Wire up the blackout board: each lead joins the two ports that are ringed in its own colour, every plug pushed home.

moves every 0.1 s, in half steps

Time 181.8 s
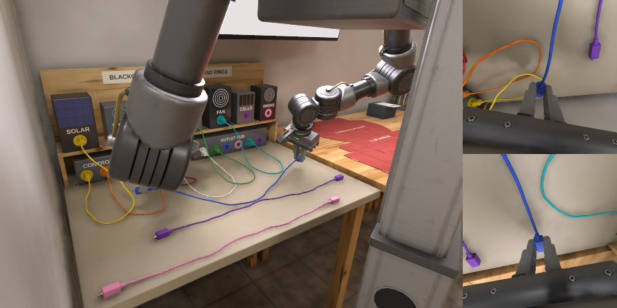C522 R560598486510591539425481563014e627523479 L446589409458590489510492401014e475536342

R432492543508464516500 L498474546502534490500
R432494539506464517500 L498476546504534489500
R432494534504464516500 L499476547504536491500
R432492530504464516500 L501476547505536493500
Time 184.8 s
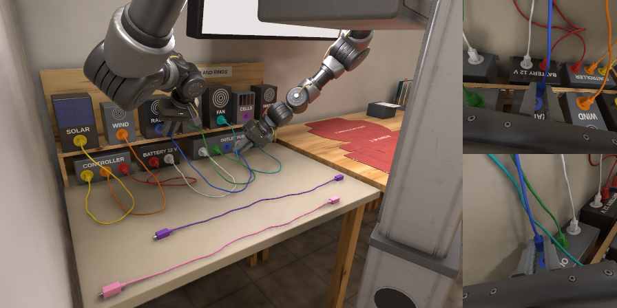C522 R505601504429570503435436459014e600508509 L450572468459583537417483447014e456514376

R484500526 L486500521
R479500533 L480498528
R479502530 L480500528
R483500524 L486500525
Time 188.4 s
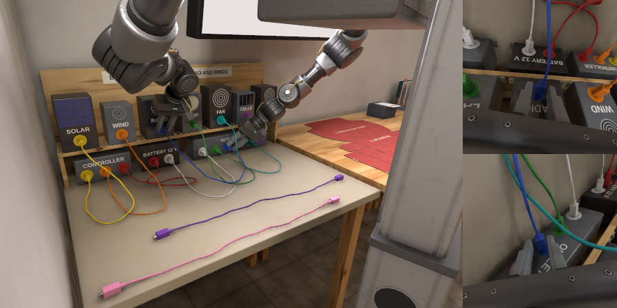C522 R501599514429570502435436459025e596506511 L444570477459583538417483447025e456508384

R549460464499502503503 L526474462503496501500
R552452443495504507500 L525486452508490503500
R553450422495504507500e565478501 L521504438511482504500
R554450417498504505500e560478499 L517516427513474503500
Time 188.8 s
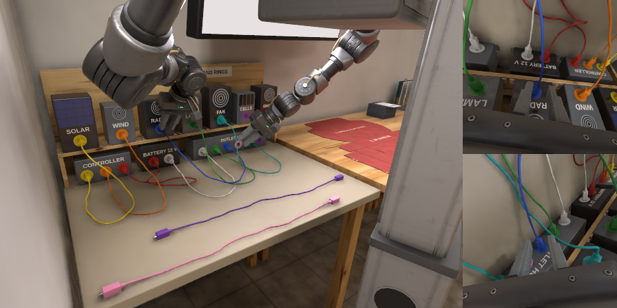C522 R512590503427568502436433462028e610501512 L449567468456581539421485441025e455514374

R549456411502504499500 L512520418510470502500
R540464406503500496500 L511518414507468501500
R520476401504498496500 L512510411502468499500
R495490397504496496500 L510506408496468497500
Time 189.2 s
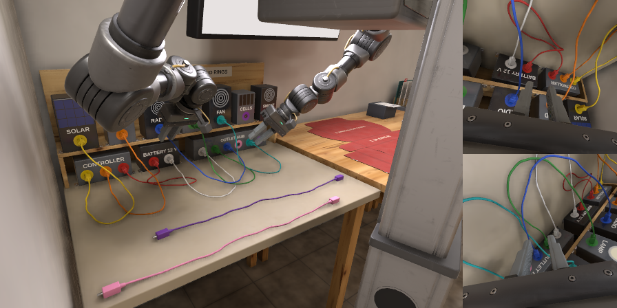C522 R520582484428569505435435461028e617501510 L452570450447579532436488424025e455521361

R470502401501496497500 L509504411493468495500
R457510414500496500500e457556468 L507504416495472489500
R463512440500496500500 L506504436497480490500
R479506472 L502502468498490496500
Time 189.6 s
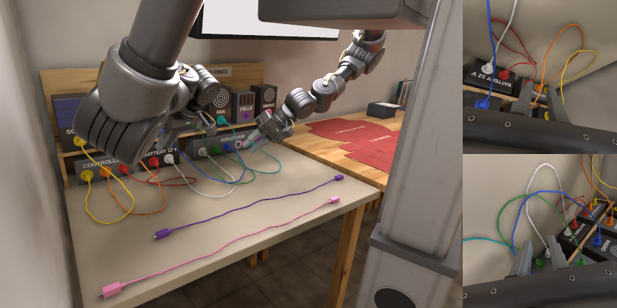C522 R513583467429570503435436459028e610511503 L454571433447583519450489414025e462529349

L501500493
R501502502 L501500502
hold
hold
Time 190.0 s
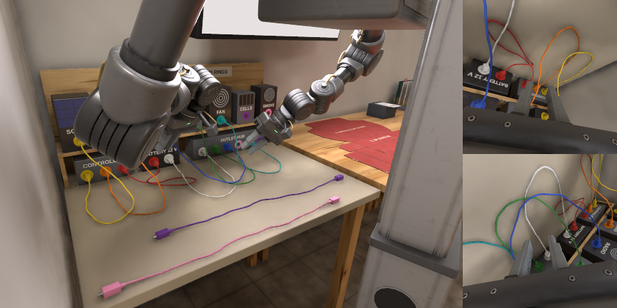C522 R513584466429570503435436459028e610512503 L454571432447583518452488413025e462529349

R499498498 B499500495
B497500485
B494500474
L504498503 B491500464
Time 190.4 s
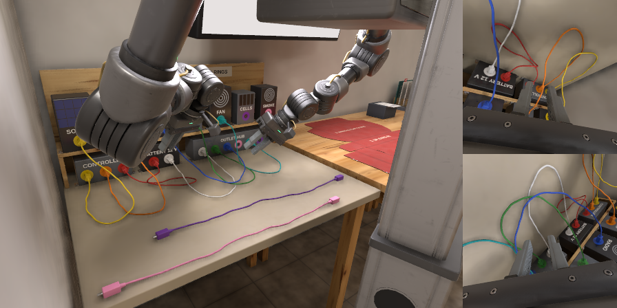C522 R517584467429570506433436461028e616512500 L457571436448583520448488415025e463529352

R504500500 B489500455
B487501445
R502500499 L502500499 B485501437
R503498500 B483501433
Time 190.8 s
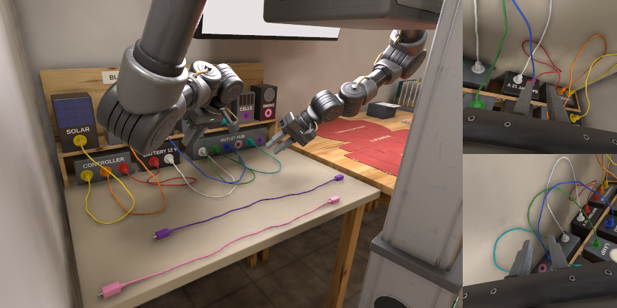C522 R537584470431570517428436472028e639512486 L472571448452583528436488424025e465529365

B482501427
B481501422
B481501419
L500500500 B480501419
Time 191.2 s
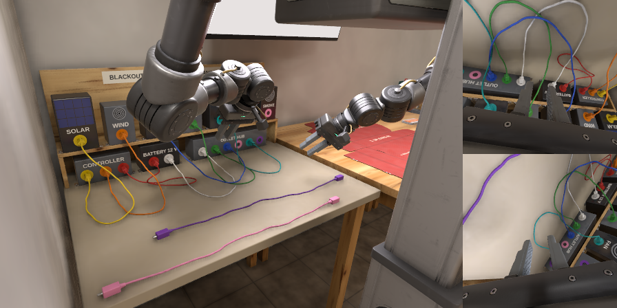C522 R565584467436570532424436489028e668512461 L497571461459583538420488441025e471529381

B480502418
B481502419
L501498498 B483501424
B483501429
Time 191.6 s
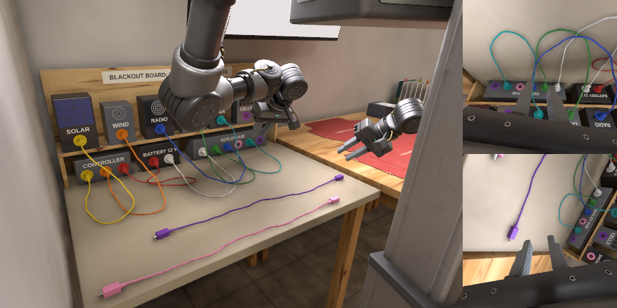C522 R592584458445570546424436507028e691512428 L525571468469583547409488461025e481529397

B484501434
R498500499 B486501441
R498500499 B488501450
L497500501 B490501459
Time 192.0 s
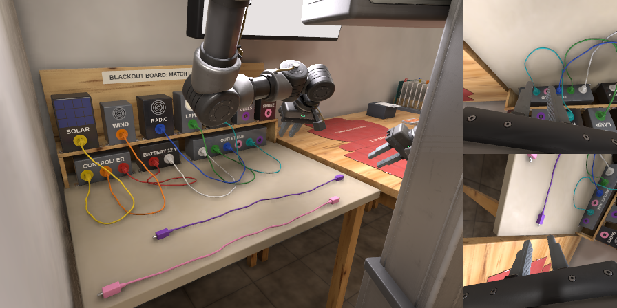C522 R611584448454570555426436520028e703512400 L547571469478583552403488477025e491529407

B493501469
R498500501 B496501480
L496502501
R498500502
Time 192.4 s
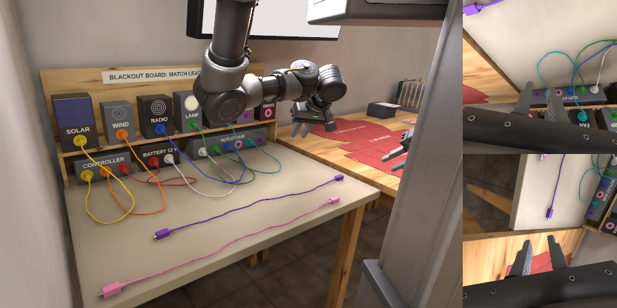C522 R617584443458570557427436525028e706512390 L554571468481583553402488484025e494529410

R498500502
hold
hold
hold
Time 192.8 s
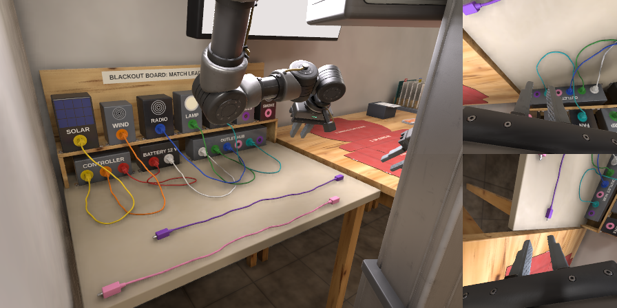C522 R617584443458570557427436525028e706512390 L554571469481583553402488484025e494529410

R496500501498502498500 L484508486497494497500 B500500500
R489502502497504495500 L465518472495486493500
R479506502493506492500 L441530453492478488500
R473508502488508489500 L425536439489472485500
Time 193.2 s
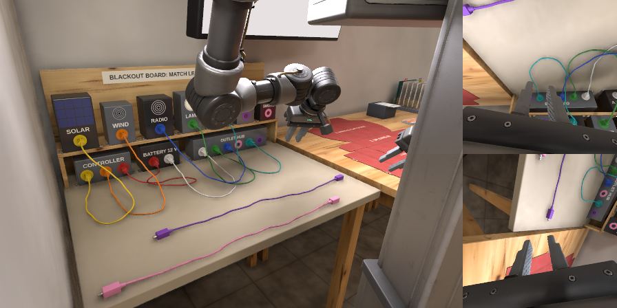C522 R615584444461573557426439528028e704514392 L548574463481585548403492475025e490532403

R469510504486510487500 L416540431487468483500
R467510503487510485500 L417538429489466485500
R465512499487510483500 L419532430488464487500
R466512497487510483500 L421530428488464489500
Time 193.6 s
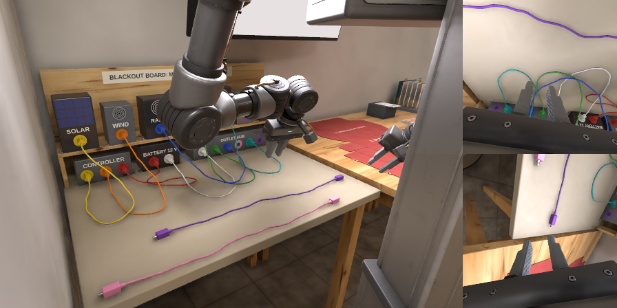C522 R608587444473581552423450539028e695520397 L531582449480591536411499454025e480536383

R467514493485510483500e444530523 L420528426490464490500
R465514493487510483500 L418526423491464492500
R466514489490510481500 L420522424491464492500
R464514484490508481500 L422520424489462494500
